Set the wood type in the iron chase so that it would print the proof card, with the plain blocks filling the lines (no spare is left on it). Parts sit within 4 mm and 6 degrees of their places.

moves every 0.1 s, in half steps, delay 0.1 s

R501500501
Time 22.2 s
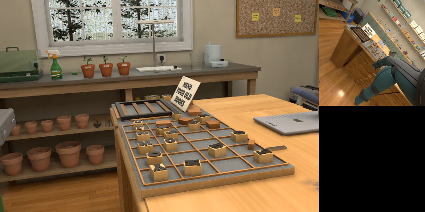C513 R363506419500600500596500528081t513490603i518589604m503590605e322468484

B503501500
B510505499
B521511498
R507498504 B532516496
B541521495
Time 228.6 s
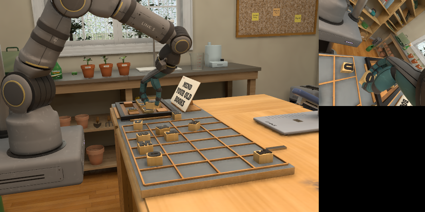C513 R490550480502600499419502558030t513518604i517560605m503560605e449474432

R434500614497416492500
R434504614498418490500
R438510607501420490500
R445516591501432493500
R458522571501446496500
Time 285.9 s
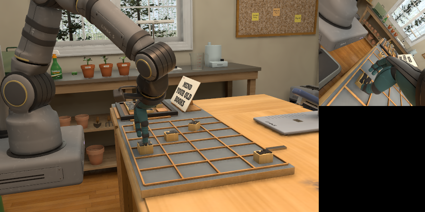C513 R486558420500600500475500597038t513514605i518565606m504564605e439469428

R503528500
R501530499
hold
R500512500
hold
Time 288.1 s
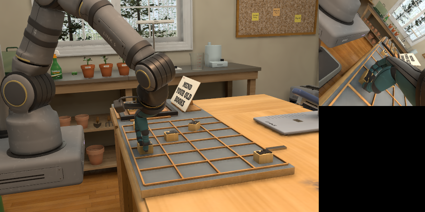C513 R487563420501600500475500597030t513519604i518560605m504561605e441470428

R501448499
R501434501
R502434507500502500500
R502446518500508500500
R506466547499522501500
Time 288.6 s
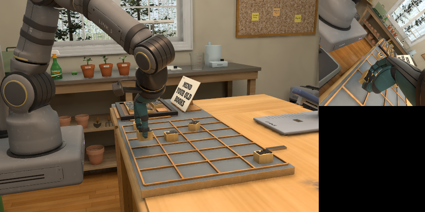C513 R487553420501600500476501597030t513519604i518560605m504561605e437468429

R509484578497536500500
R513494611497552500500
R517498637497564500500
R517498651496572502500
R517500659496576502500
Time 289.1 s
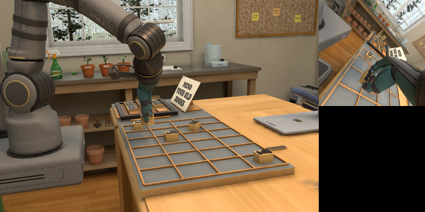C513 R489549440500600497507503600030t513519604i518560605m504561605e423464434

R517500659496578502500
R517500659496578502500
R519498658496576502500
R519498655496574502500
R517498645496568502500
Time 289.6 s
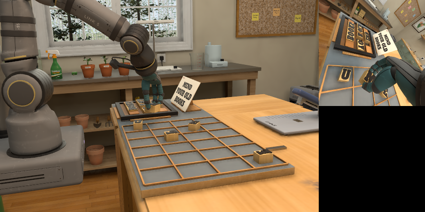C513 R492549472495600493558509581030t513519604i518560605m504561605e414464438

R517498634499562501500
R515500627499558501500
R516502623501558501500
R516506623501558501500
R516514611501556501500
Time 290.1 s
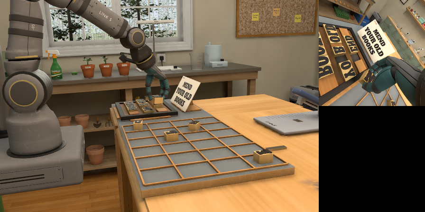C513 R494549497490599493584512552030t513519604i518560605m504561605e422464442

R516522597500550500500
R513526568500536500500
R507522539501522499500
R503514514
hold
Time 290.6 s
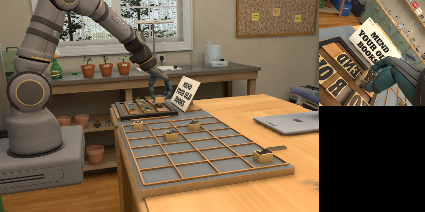C513 R497553516488599496596513524030t513519604i518560605m504561605e436469452

R500502500
R501500499
hold
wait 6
R503506497499502501500
R501512496497504503500
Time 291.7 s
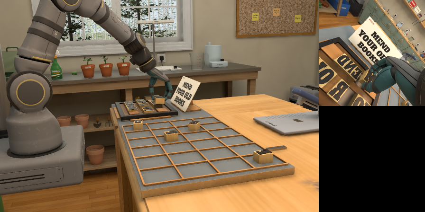C513 R497554516488599497597512522030t513519604i518560605m504561605e436470452

R500516497
R501514499
R500510500
R500506503
R500508503
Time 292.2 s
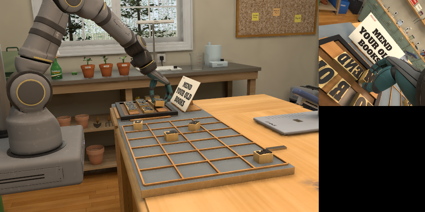C513 R497557516487599496597514520030t513519604i518560605m504561605e437470453

R500512503
R500516500
R501516499
R503512500
R504508498
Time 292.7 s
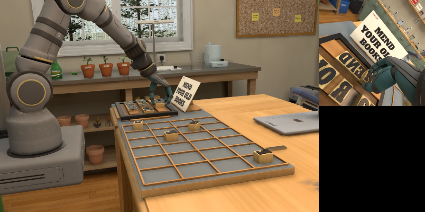C513 R496560517487599496597514520030t513519604i518560605m504561605e439471454

R503506497501500493500
R498506496502500486500
R496508496504500481500
R493506496504500481500
R496504496504500487500
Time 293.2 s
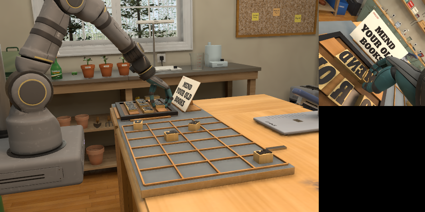C513 R497561516493600497598508520030t513519604i518560605m504561605e437471455

hold
hold
hold
hold
Rt501507499i500496500m500498500
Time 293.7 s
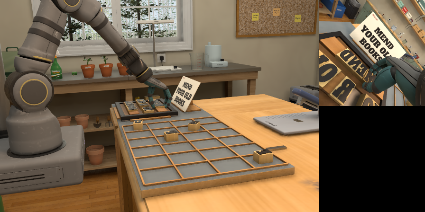C513 R496562516499600498598502521030t513519604i518560605m504561605e435470455

Rt500499500i500499500m500499500
Ri500501500m500501500
Rt500498500i500501500m500502500
Rt500498500i500502500m500502500
Rt500498500i500502500m500503500
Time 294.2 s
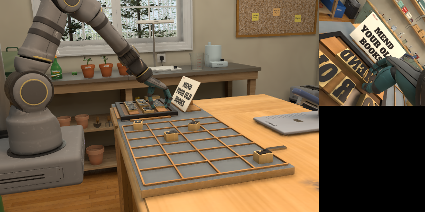C513 R496562516498600498598502521034t512516604i518563606m504563605e435470455

Rt500498500m500501500
Rt500498500
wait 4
R501494499
R501484499
R501470499
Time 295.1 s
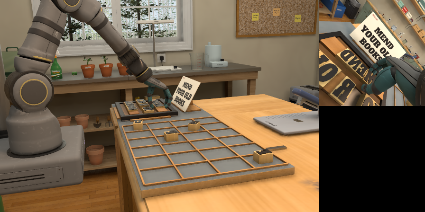C513 R496562516498600498598502520038t512514604i518564606m504564605e435470455

R501456496500498500500
R497452483500488500500
R491456466500474500500
R483468451500460500500
R480482443500454500500
